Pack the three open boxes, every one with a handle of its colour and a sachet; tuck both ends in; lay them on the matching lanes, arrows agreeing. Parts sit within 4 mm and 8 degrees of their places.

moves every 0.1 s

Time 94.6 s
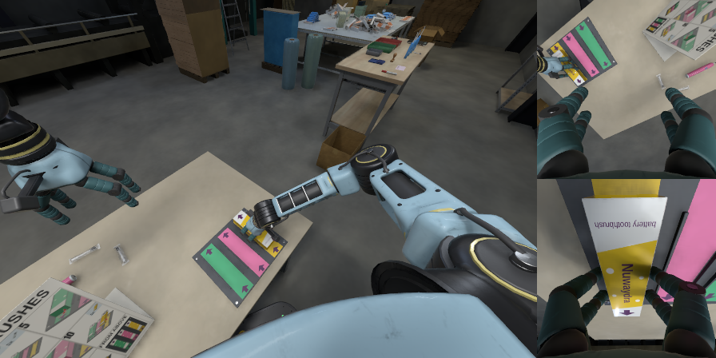C550 R486670327475594521436500423054t519465631i519535631m481535631r481465631e563575320 L417576298500600500406500467101t519559631i519442631m481441631r481559631e380535233 E480550

hold
hold
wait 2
R501488499500499500500
R501475499500498500500
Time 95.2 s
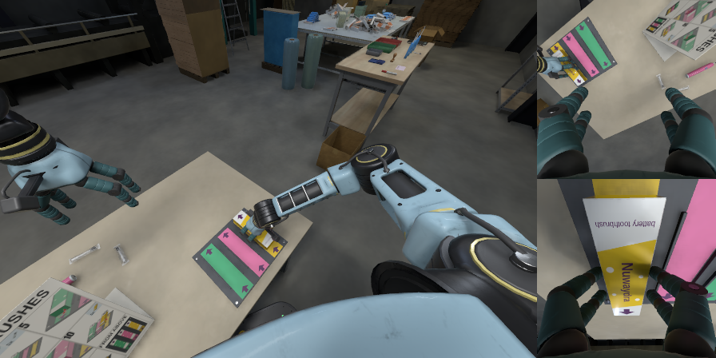C550 R486669327474594521436500423057t519463631i519537631m481537631r481463631e563575320 L417576298500600500406500467101t519559631i519442631m481441631r481559631e380535233 E480550

R503463500500493500500
R505456501499487499500e516469506
R509455502499476498500e517462506
R512455503498467497500e518457505
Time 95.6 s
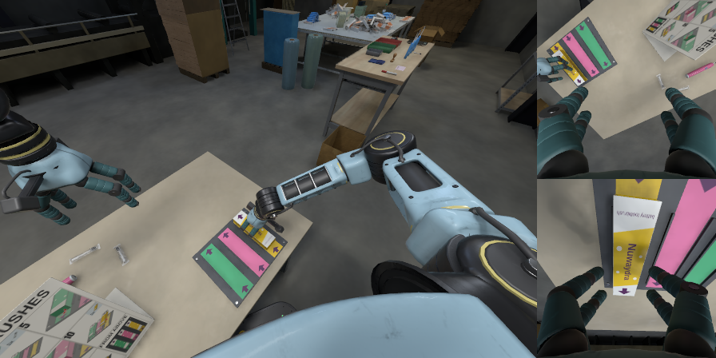C550 R487656328473595517448500414057t519463631i519537631m481537631r481463631e568567322 L417576298500600500406500467101t519559631i519442631m481441631r481559631e380535233 E480550

R514456505498458496500
R516457505498453496500
R516458506499449496500
R517458505499448496500
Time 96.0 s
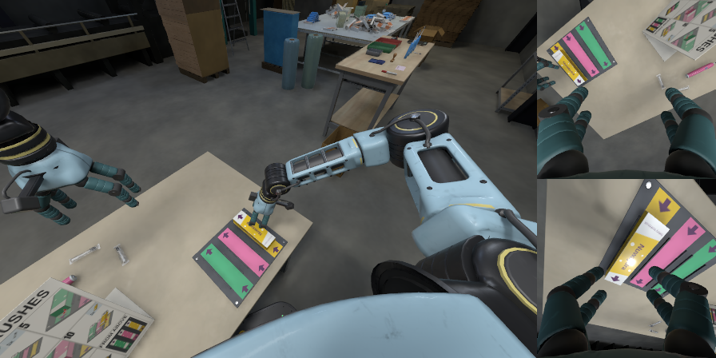C550 R492643329473596502494500400058t519463631i519537631m481537631r481463631e574555322 L417576298500600500406500467101t519559631i519442631m481441631r481559631e380535233 E480550

R517459505500447495500
R517458504501447495500
R516458504501447496500
R517459504502447496500
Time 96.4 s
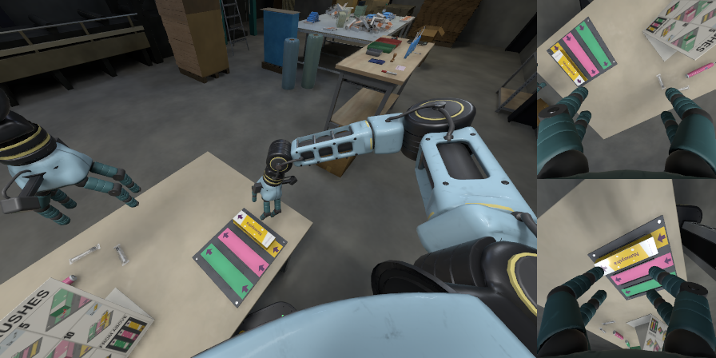C550 R497631331480597490547501412058t519463631i519537631m481537631r481463631e577550321 L417576298500600500406500467101t519559631i519442631m481441631r481559631e380535233 E480550

R516459504502447496500e500483499
R517459504503448496500e499482499
R517459504503448496500
R517459504504448497500
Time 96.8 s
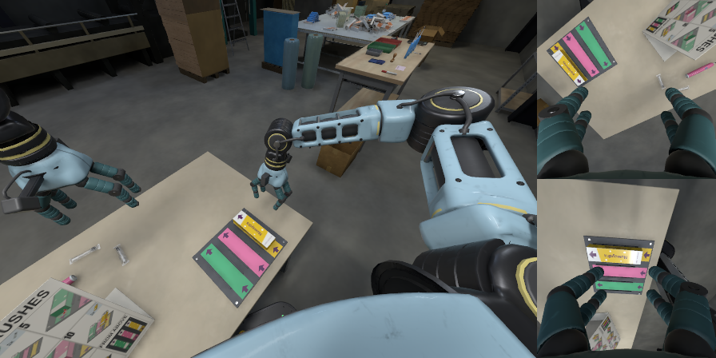C550 R502619332490598485586501449058t519463631i519537631m481537631r481463631e578545320 L417576298500600500406500467101t519559631i519442631m481441631r481559631e380535233 E480550

R517459504504447498500
R517459504504447498500
R517459504505447499500
R517459503505448499500
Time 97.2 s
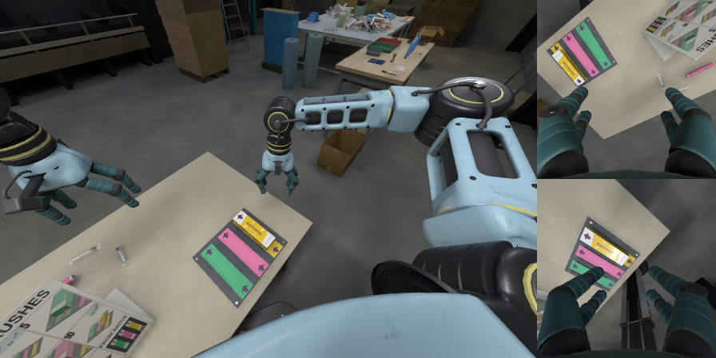C550 R507607334499599488600501501058t519463631i519537631m481537631r481463631e580541319 L417576298500600500406500467101t519559631i519442631m481441631r481559631e380535233 E480550

R517459503505448500500e507486494
R518459503504448501500e508486493
R518459503504448501500e511488492
R518459503504448502500e513489491
